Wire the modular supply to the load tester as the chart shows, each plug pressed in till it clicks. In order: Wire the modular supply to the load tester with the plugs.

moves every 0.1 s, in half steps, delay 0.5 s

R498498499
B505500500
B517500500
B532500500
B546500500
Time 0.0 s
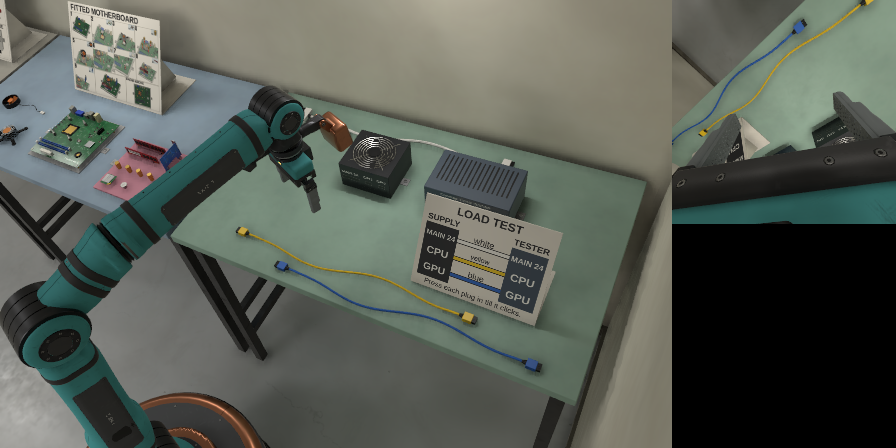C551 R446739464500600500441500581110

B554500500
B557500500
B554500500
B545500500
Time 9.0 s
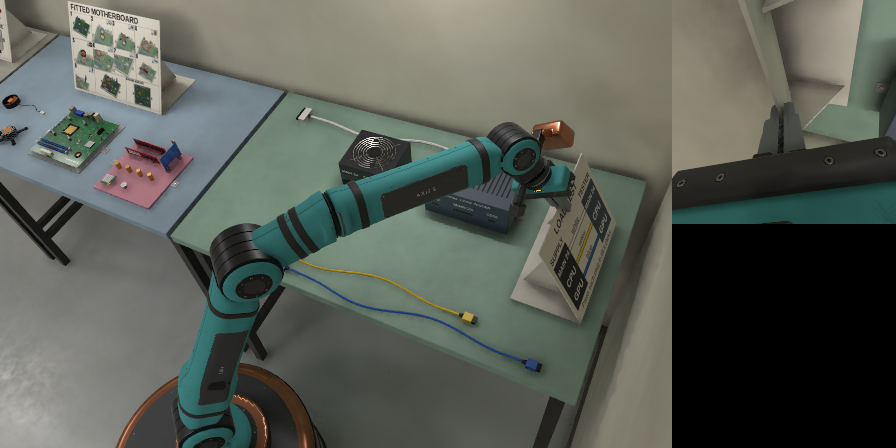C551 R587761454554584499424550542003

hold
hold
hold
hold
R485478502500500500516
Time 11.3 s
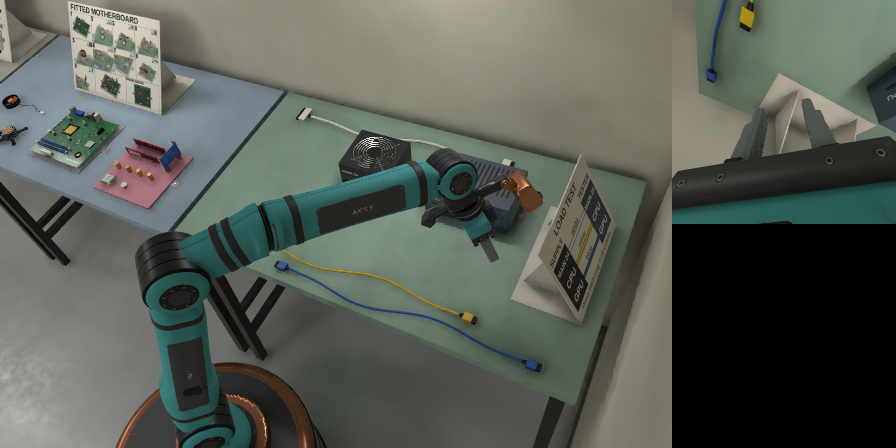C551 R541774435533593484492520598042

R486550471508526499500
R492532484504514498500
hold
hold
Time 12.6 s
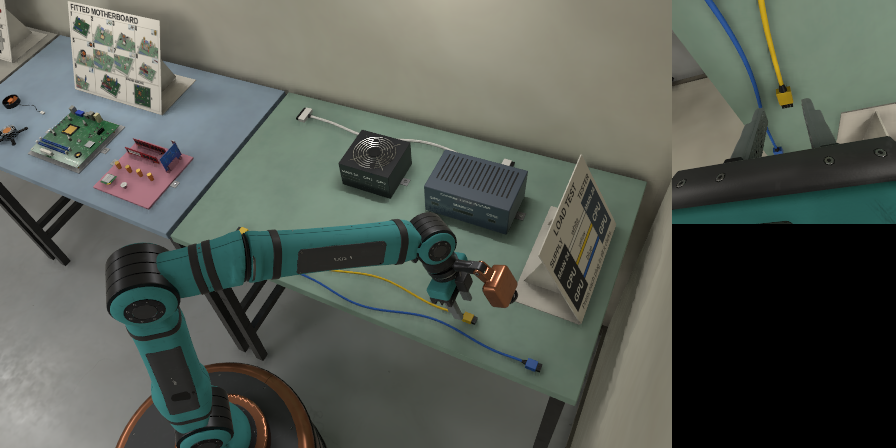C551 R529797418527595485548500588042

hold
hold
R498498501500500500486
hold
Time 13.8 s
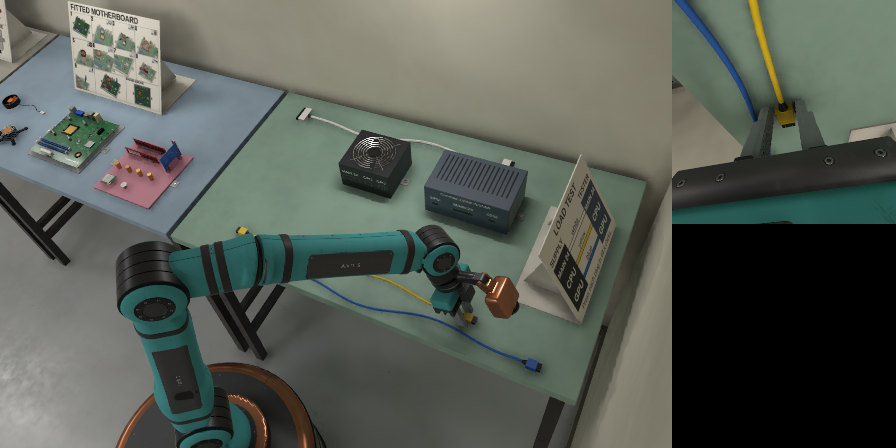C551 R530806418527595485549500587020

hold
hold
R498498501
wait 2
R498484501
R498466501500498500500
R499444510500490500500
R499428519500478500500
R502422538499458498500
R505422554501440497500
R509434570501428497500
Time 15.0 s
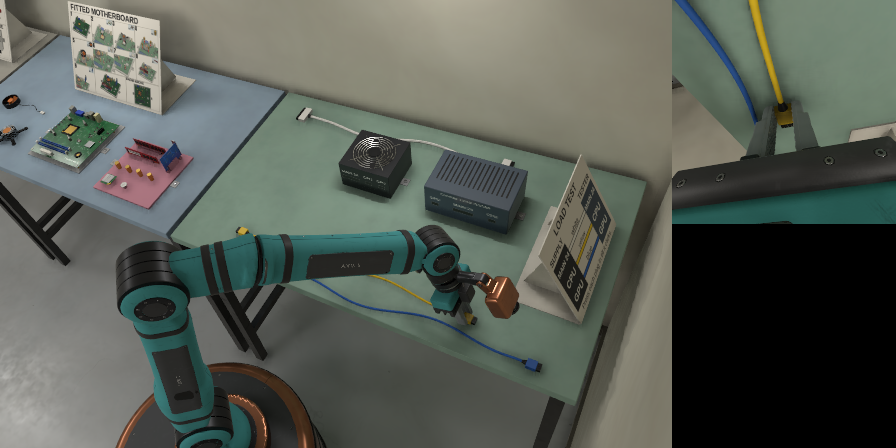C551 R530805418527595485549500587019

R513448580502422499500
R522466591502420500500
R530482599502420500500
R539492606502420500500
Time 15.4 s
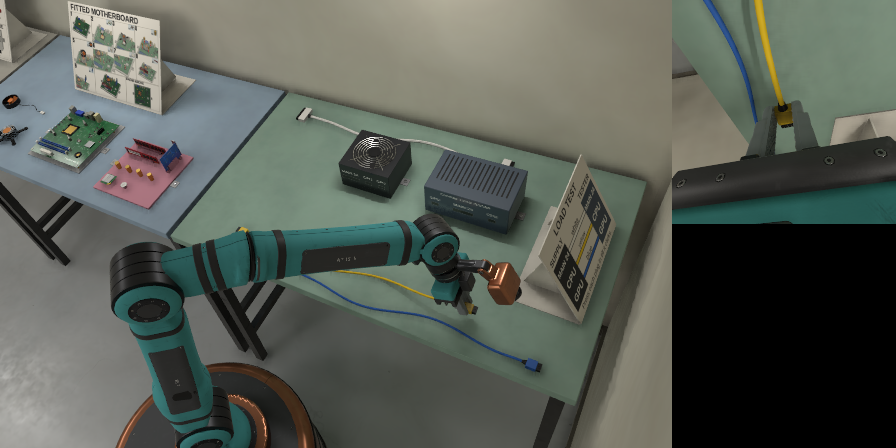C551 R531794421529595488535501594019

R543496606502420500500
R543502601502420500500
R542508596502420501500
R537518588502422501500
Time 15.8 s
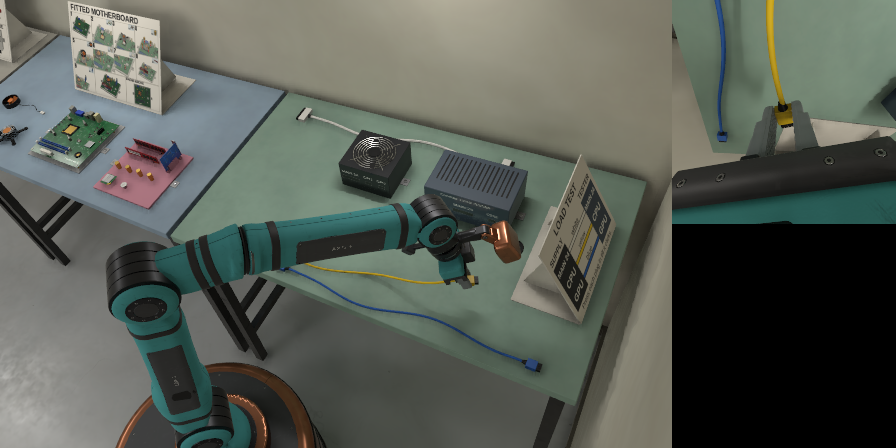C551 R533786434531595502493501600019

R533526581502424501500
R528536570502434501500
R526542561501446501500
R521540548502462499500
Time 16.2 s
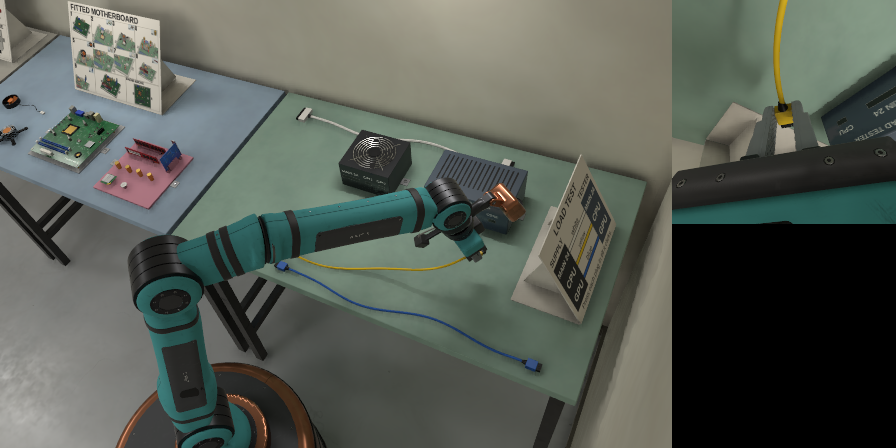C551 R540786451527595515450501587019

R515534536502476499500
R506522522
hold
hold
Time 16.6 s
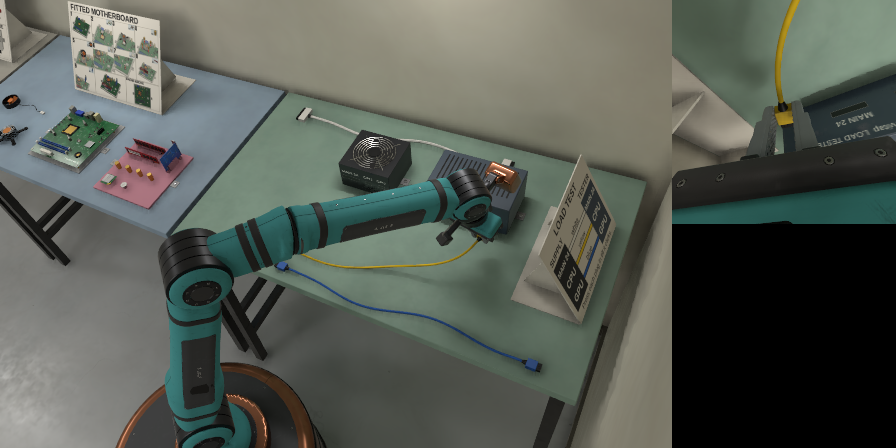C551 R546791464518595524420500560019

R498498501
hold
hold
hold
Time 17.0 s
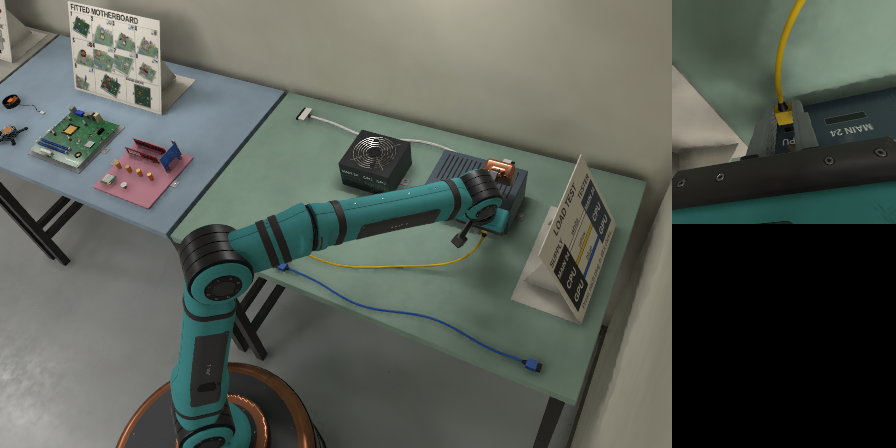C551 R549796469515595527412500548019

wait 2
R504500507
R507504512
R510504518
R508502518
R508498518
R507496517
R507496517
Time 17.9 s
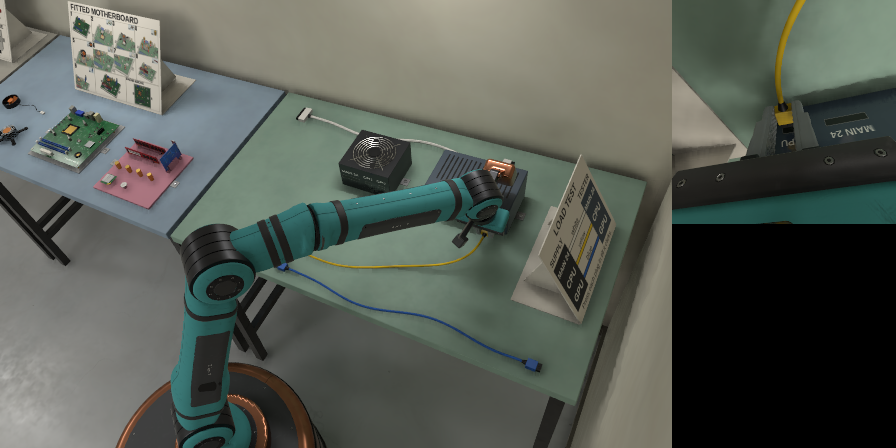C551 R549797470515595527412500548019

R509496520
R512498521
R512498521
R510498518
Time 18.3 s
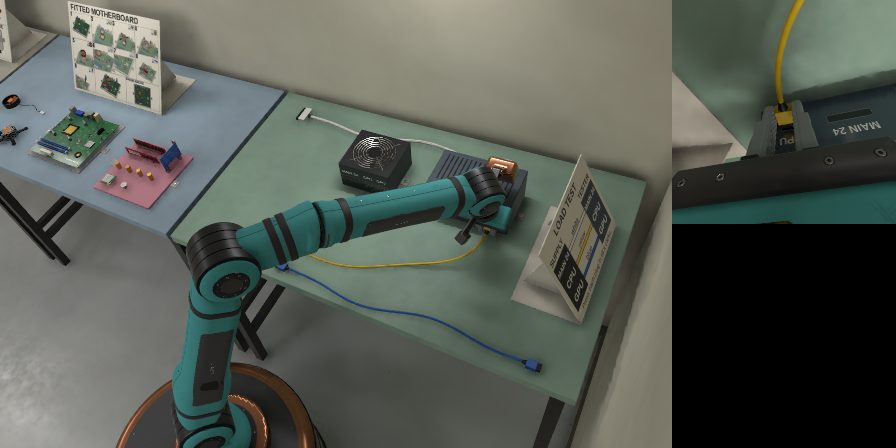C551 R551798473515595527412500548020

hold
hold
hold
R503498505
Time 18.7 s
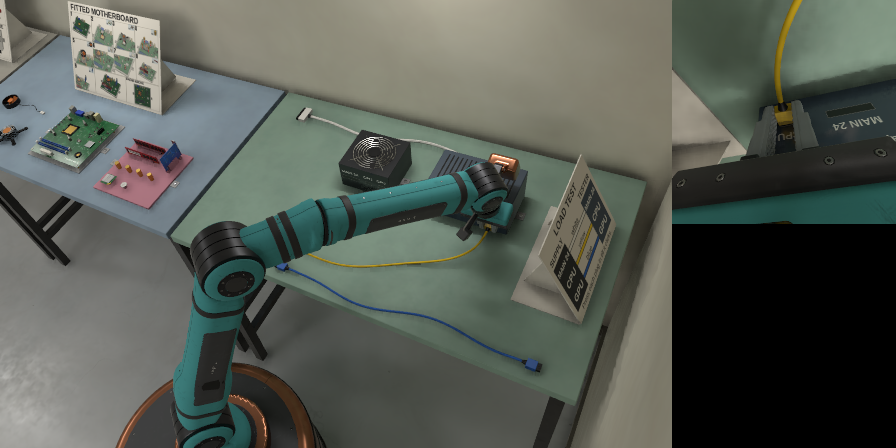C551 R552798475514595526412500548019

R496498497
R494498494
R494498494
R494498494
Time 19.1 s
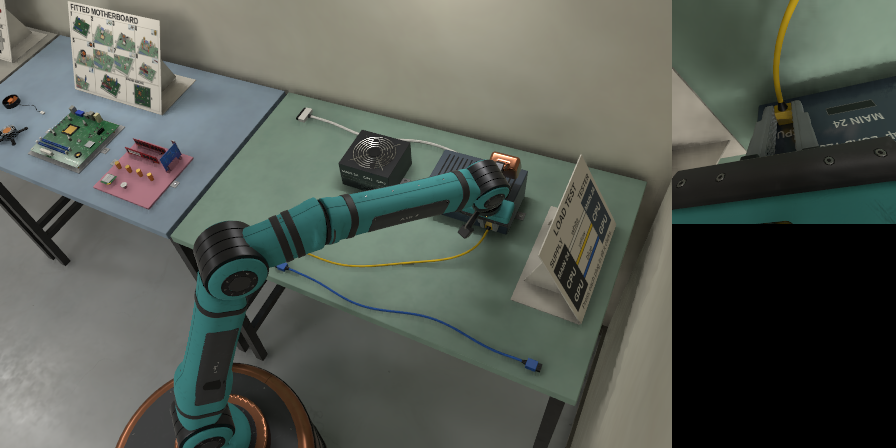C551 R552797475513596526412499548019

hold
hold
R495498496498500501510
R495498496498500501506
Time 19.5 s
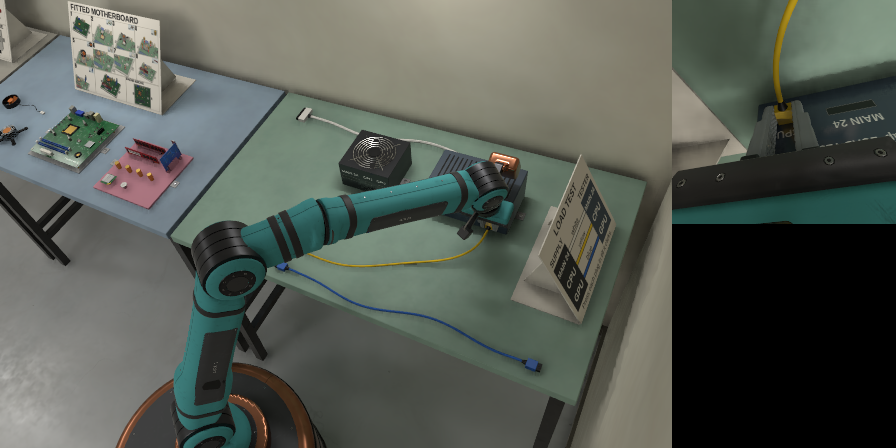C551 R552797475515595527412500548019

hold
hold
hold
hold
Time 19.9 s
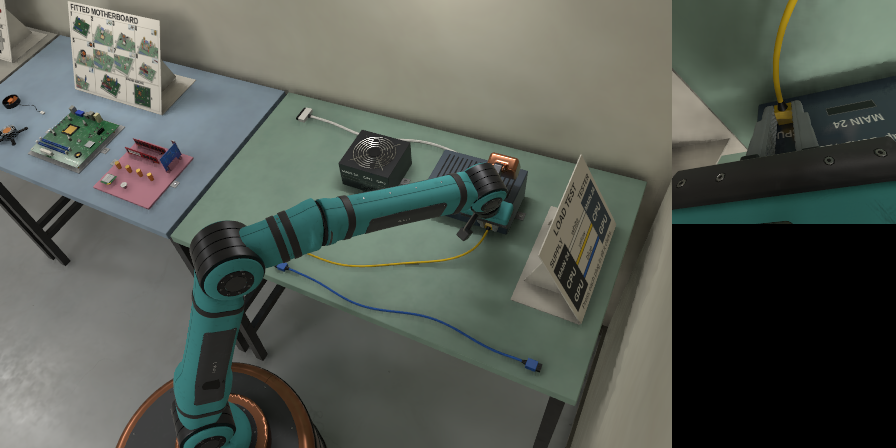C551 R552798475515595528412500548022

hold
R496480497
R490462494500498500500
R474444494500492500500
R451440495500484500516
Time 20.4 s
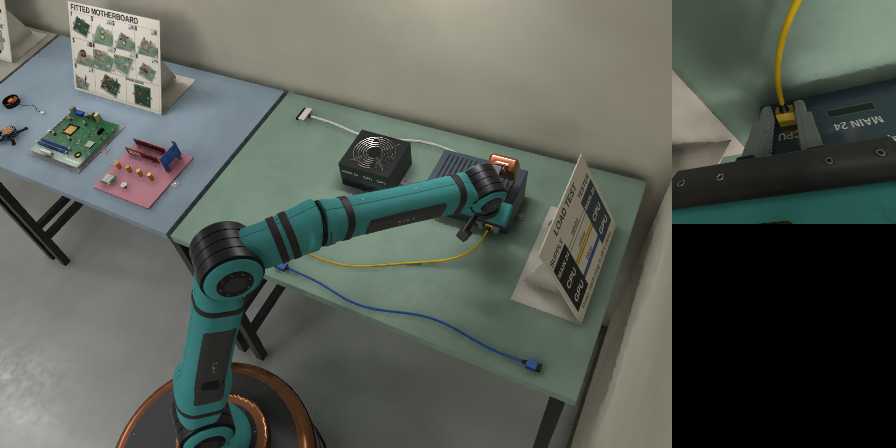C551 R552798474515595527412500548025

R415446498500472500500
R380458502500458500500
R353472506500448500500
R342480508500444500500
R338486509500442500500
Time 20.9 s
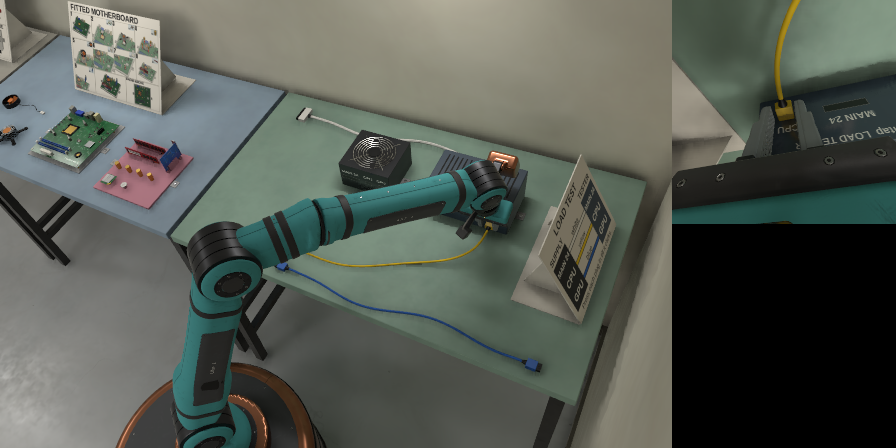C551 R550792473514595527411500546028

R336488507500442502500
R333488506500442502500
R334488505500442502500
R334488503500440502500
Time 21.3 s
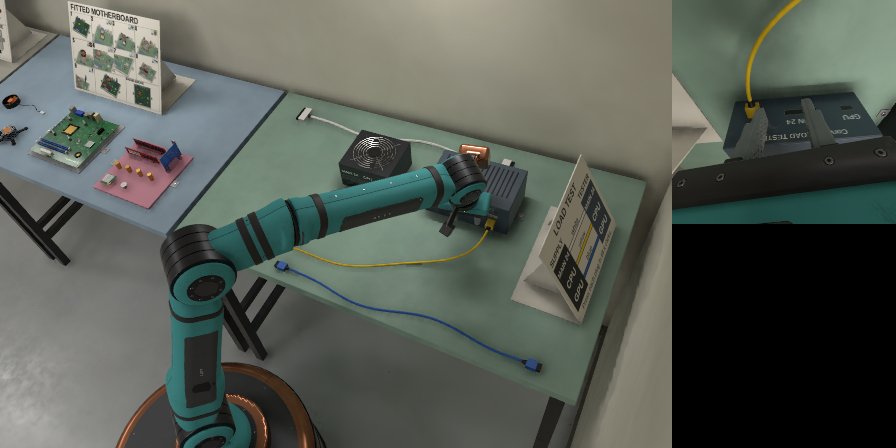C551 R531786474508595530403501525041

R335490504500440502500
R334492504500440502500
R334494505499442502500
R333494506499442502500
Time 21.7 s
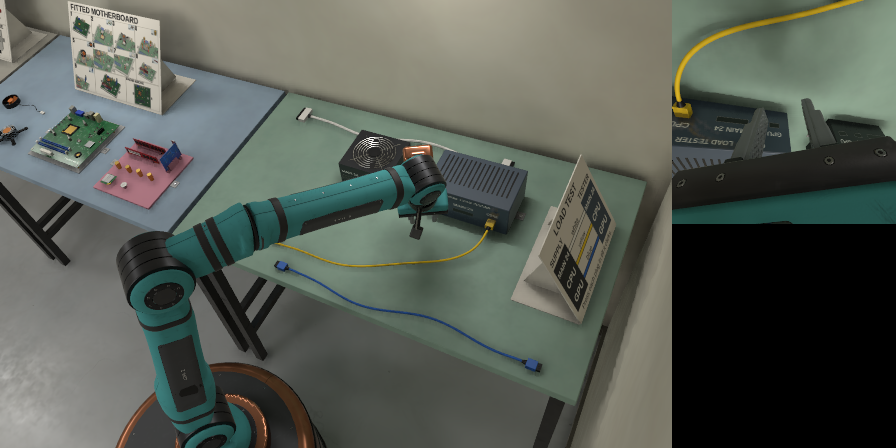C551 R505784475499595531400501493041

R334494505499442502500
R335490506501442503500
R336484506501440503500
R338480505500442503500
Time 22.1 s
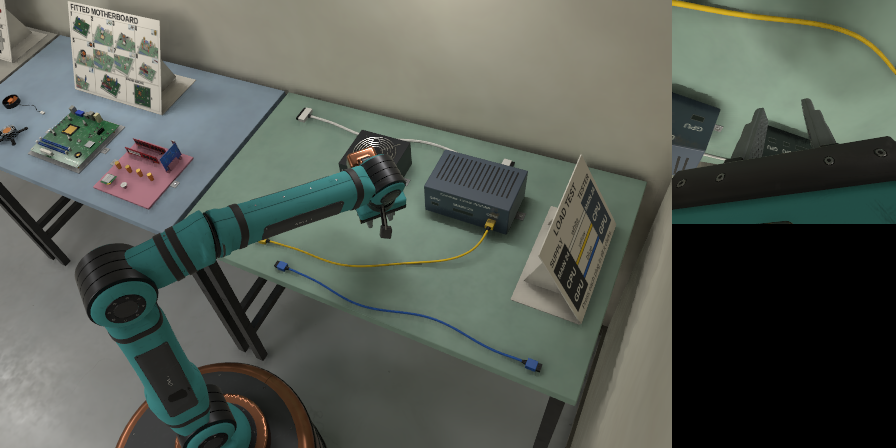C551 R479783476489595528408501461041

R344478503500444503500
R361482502500450503500
R380488503500458503500
R411502502499468503500
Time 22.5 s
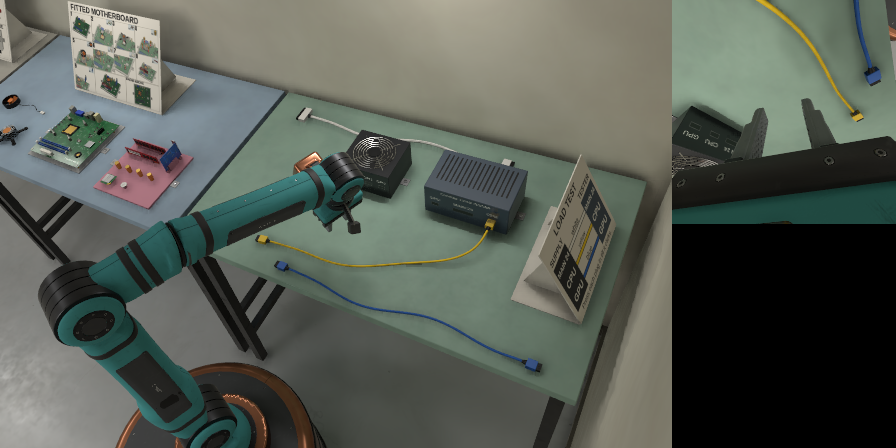C551 R452782477480595523425501433041

R439512502501480502500
R466514499501488502500
hold
hold
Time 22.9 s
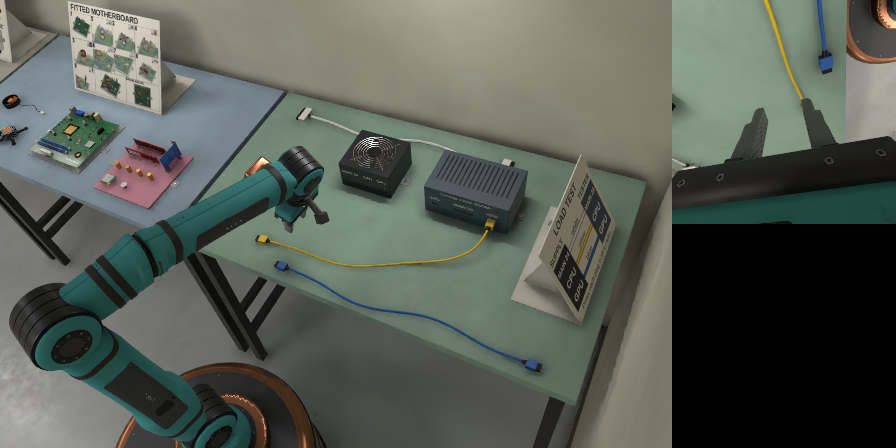C551 R428779477474595516449500414041

R497498499
hold
hold
R486506508
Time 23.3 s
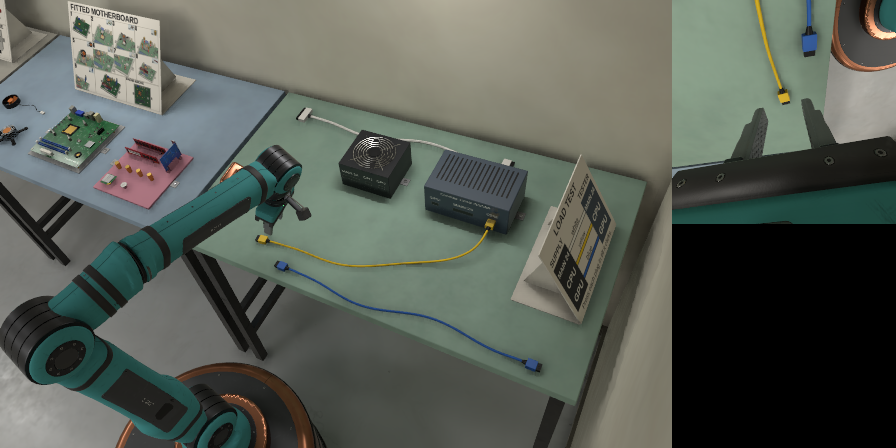C551 R419781478472595513459500409041

R473516518500498500500
R456536528500496500500
R449554533500494500500
R451574532500494500500
R459584526
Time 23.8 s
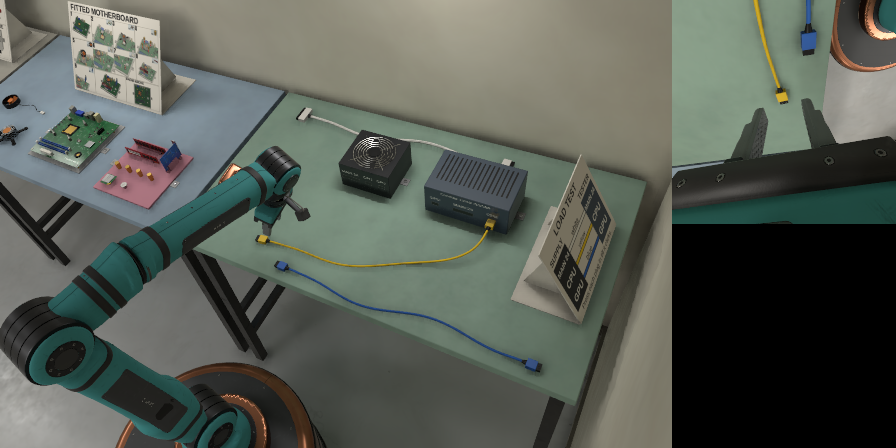C551 R418781478471595513460500408041

R470586517
R478578511502498499500
R489562504
R494544500
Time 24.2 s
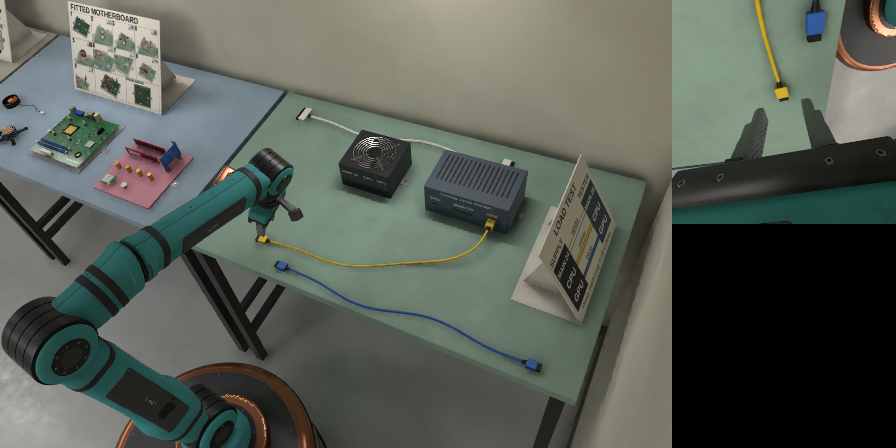C551 R411789483471595511462500407041

R497524499
R497510499500500500500
hold
R499498498500500500487
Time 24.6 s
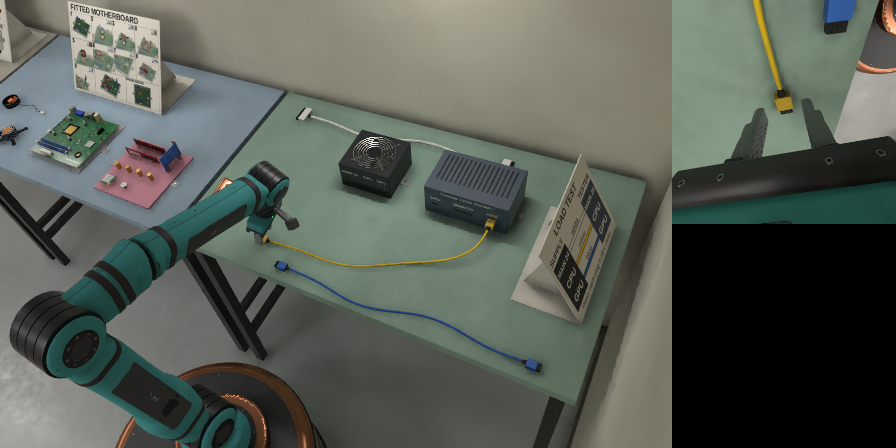C551 R407803486471595511464500407041

R499498498
hold
hold
R499498498500500500472
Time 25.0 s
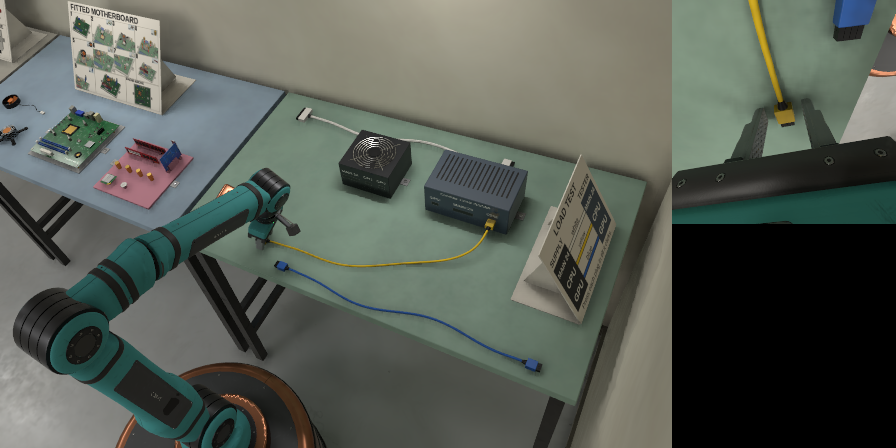C551 R407806486471595511464500407041

hold
hold
hold
hold
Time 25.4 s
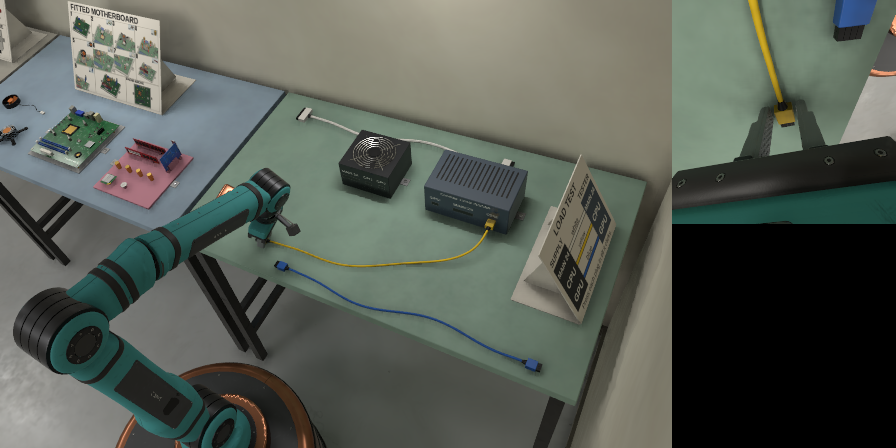C551 R407806486471595511464500407028

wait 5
R499482498
R502464499500502500500
R512440502500512500500
R524422508500526500500
R547416515500546500500
R568418524500564500500
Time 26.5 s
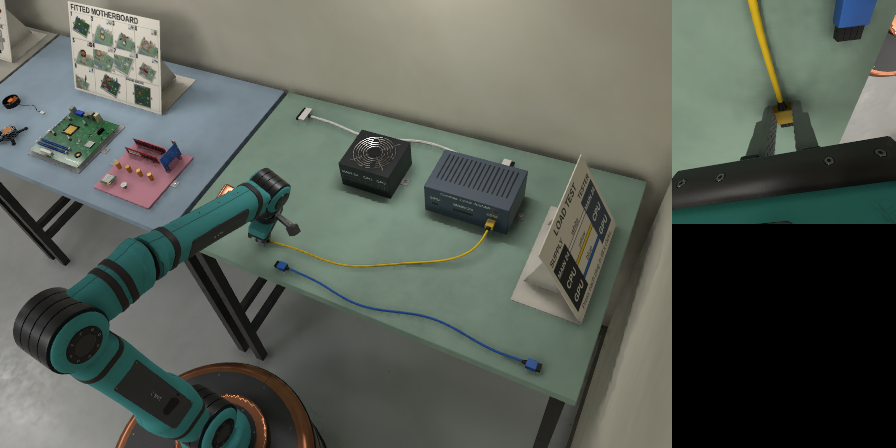C551 R407806486471595511464500407019

R590434531500578500500
R604452537502584499500
R616474541502584499500
R623490544501584499500
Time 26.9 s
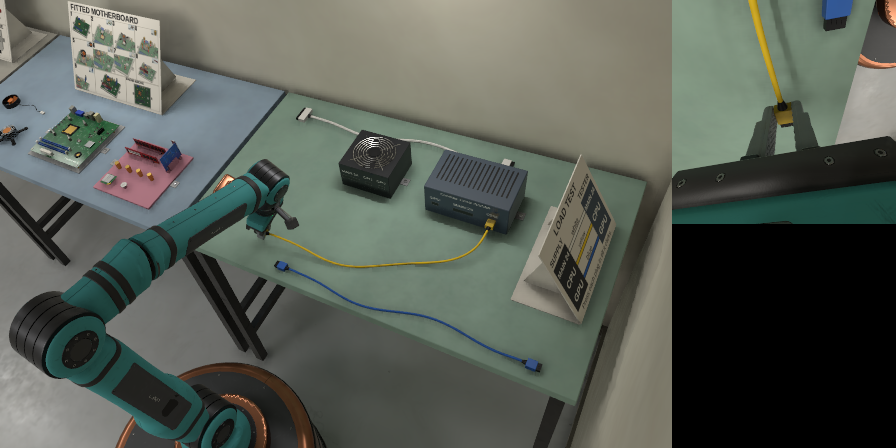C551 R410795487473595515453500412019

R629498547500582497500
R631502549499582497500
R629502550501582498500
R626504547501584496500
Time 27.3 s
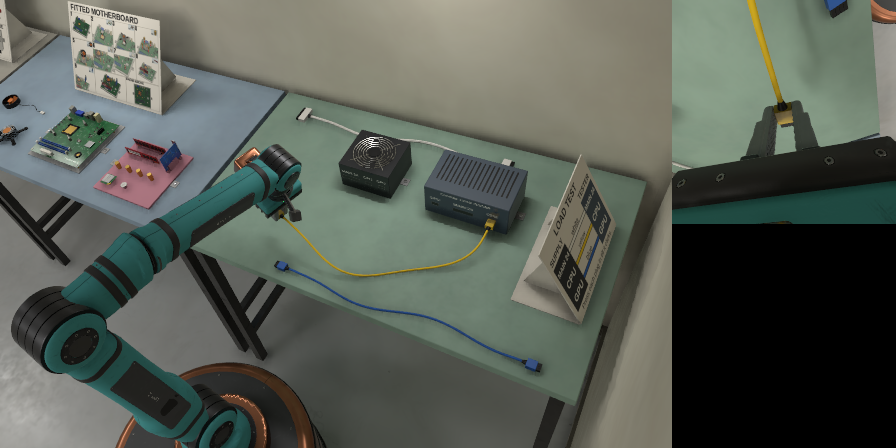C551 R426786493481595525419499441019

R619512540501584496500
R610522535500584496500
R596534529502574498500
R581544527502562498500
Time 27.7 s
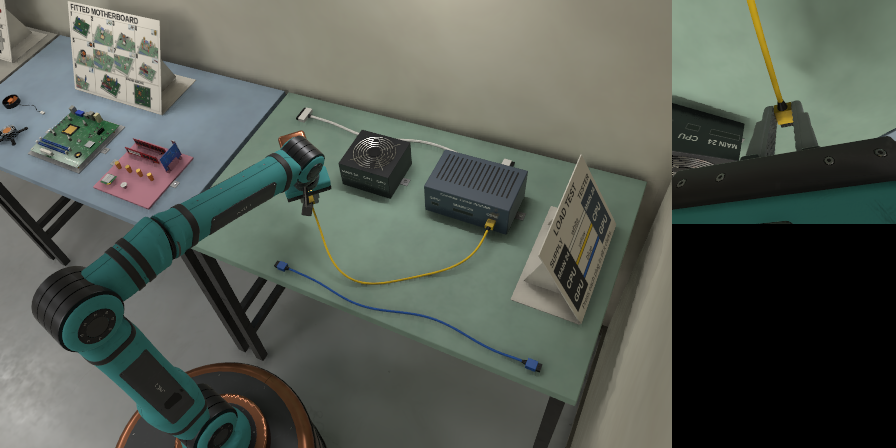C551 R447786501494595530401499483019

R560546524501544498500
R539540521499526498500
R520526515
hold
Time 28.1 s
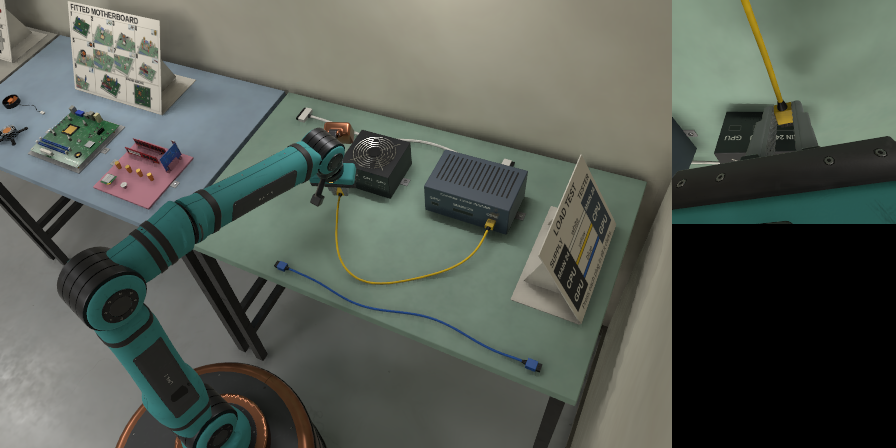C551 R465789507508595529404499529019

R504502503502502499500
R500500500
hold
hold
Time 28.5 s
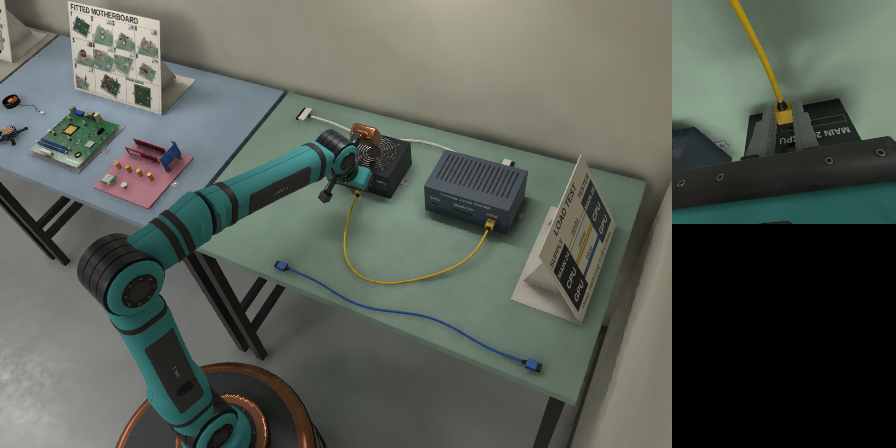C551 R473796511514595527412500547019

R505500504
R508502510
R510504515
R511502517
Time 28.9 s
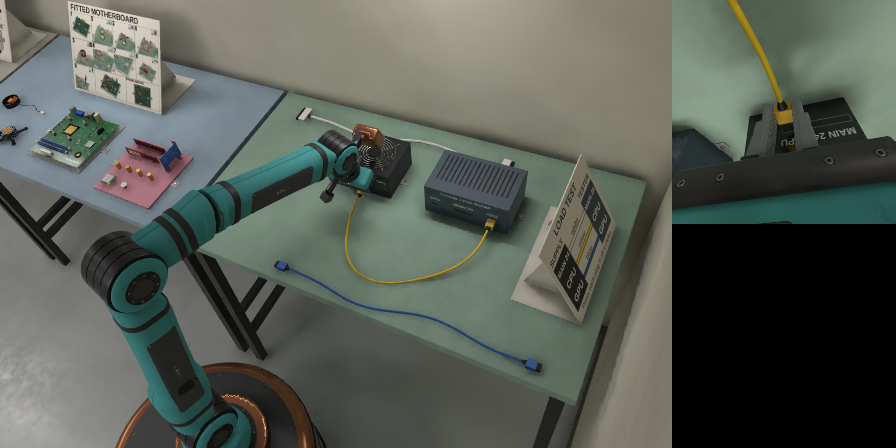C551 R474797511515595528412500548019

R509498516
R509496516
R509496516
R510498518
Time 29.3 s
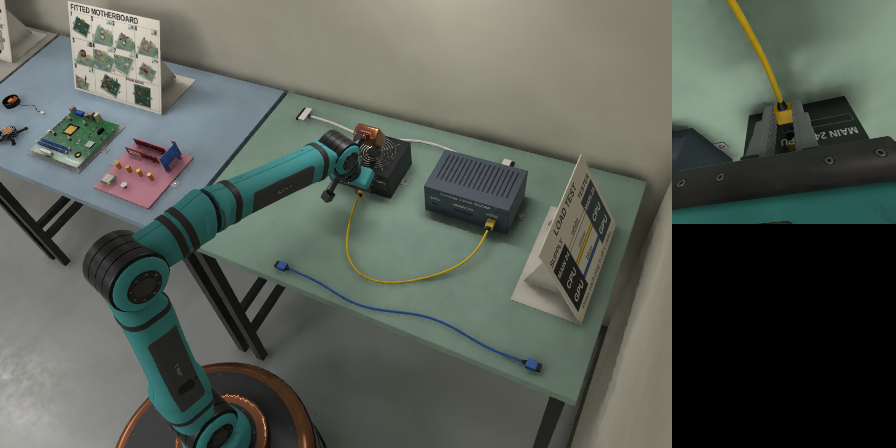C551 R475798513515595528412500548019

R511498519
R512498521
hold
hold
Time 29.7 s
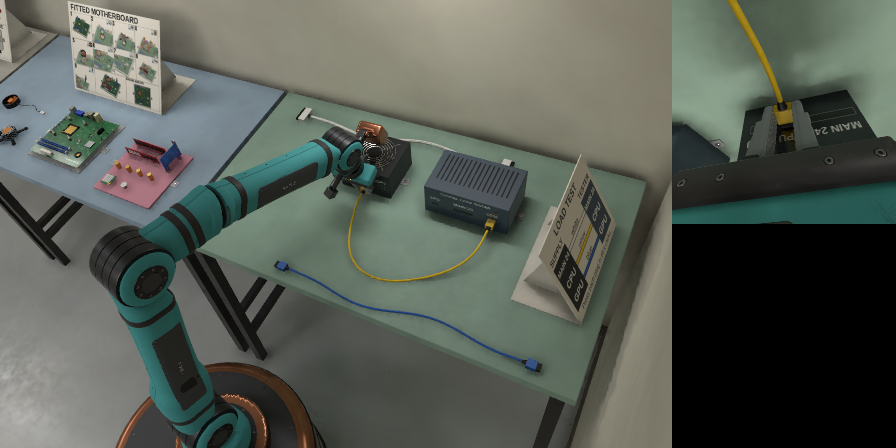C551 R476798515514595527412500548019

R508498511503500496500
hold
hold
hold
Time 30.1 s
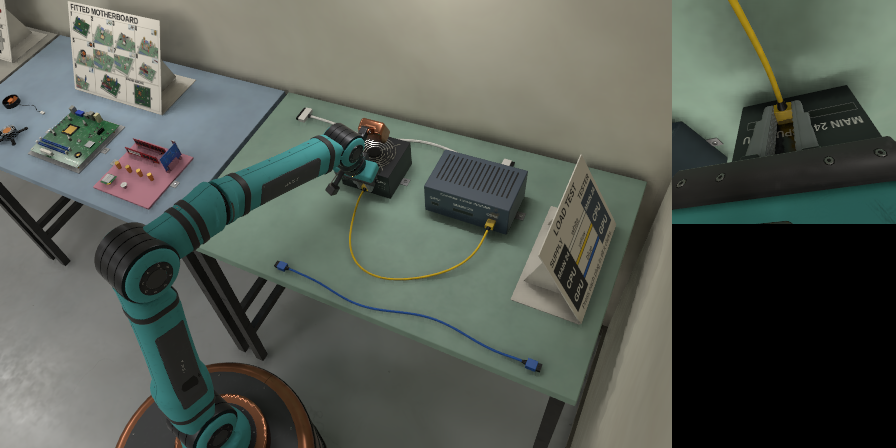C551 R477798517514596526412500548019

R502498504
R498498496
R497498495
R496498493
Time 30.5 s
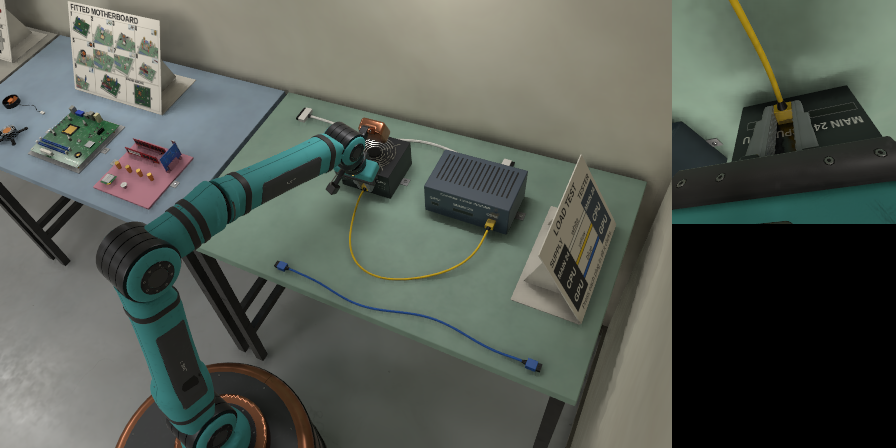C551 R477798517513596525412500548019

R496498493
hold
hold
R496498493498500501510
R496498493498500501506
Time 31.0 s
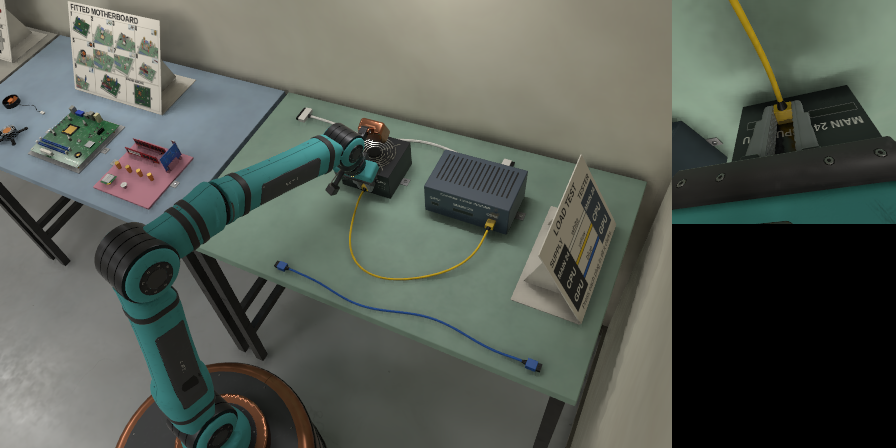C551 R477798517515595527412500548019

hold
hold
hold
hold
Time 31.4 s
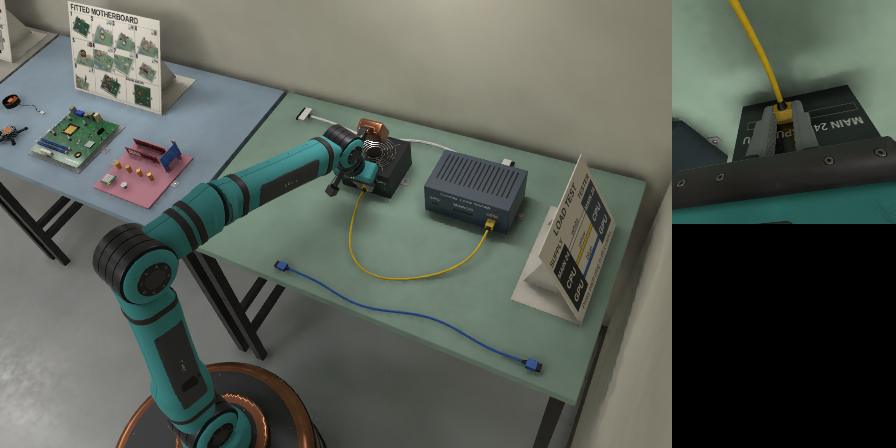C551 R477798517515595528412500548021

R498480496
R495462491
R485444481500492500500
R473440467500480500516
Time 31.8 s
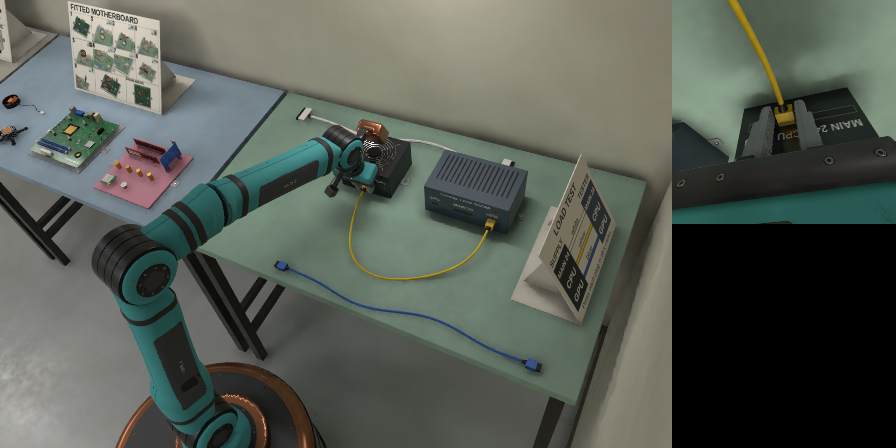C551 R476798516515595527412500548025

R452450449500460500500
R432464431500442500500
R419480418501430502500
R409488410501424502500
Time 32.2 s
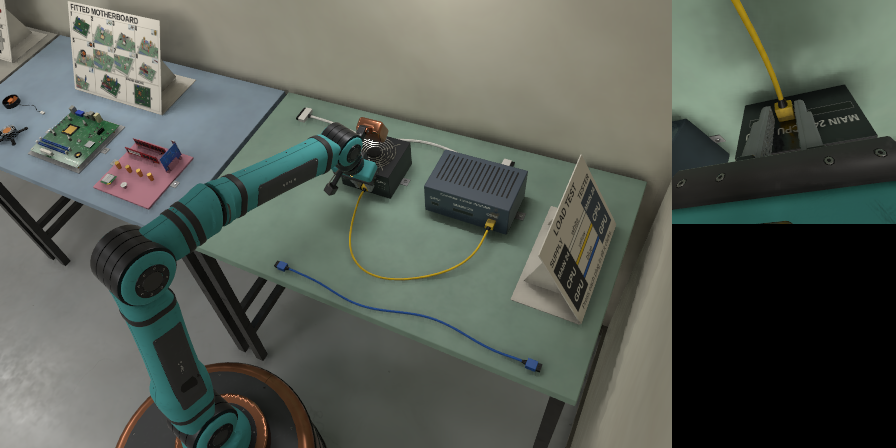C551 R476793515515595527412500547025

R405494407500420502500
R402496402500420502500
R402494400500420502500
R401494400500422502500
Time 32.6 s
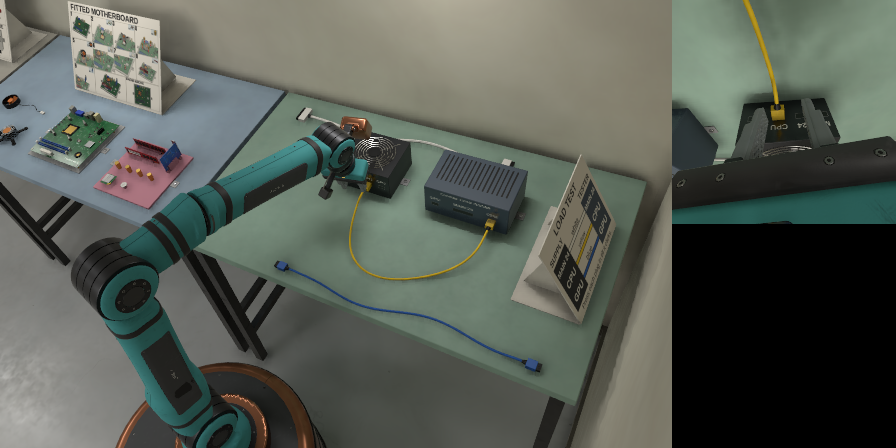C551 R467787505507595530402501522041

R401496402500420502500
R402504405499420502500
R405514406499420502500
R411522412499424502500
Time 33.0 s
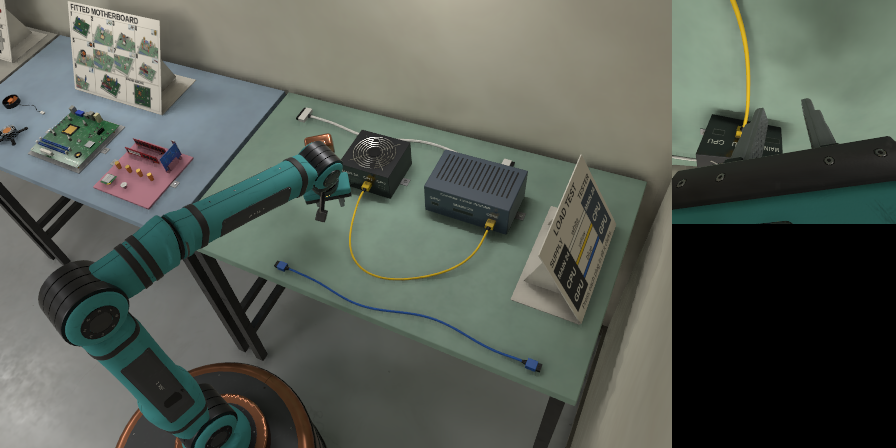C551 R451786490494595530403501477041

R423532421499432502500
R435538435499442501500
R453540453498458501500
R469538470498472501500
